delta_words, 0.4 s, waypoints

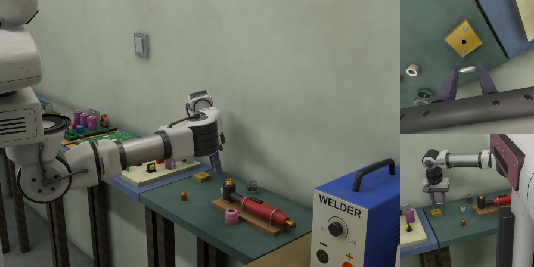R 42 607 1531, 21 97 6, -25 0 97, 36. Camera 1467, 0 31 95, 100 2 0

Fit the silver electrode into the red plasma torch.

R left 20 up 11 near 72 ccw 17 close 2
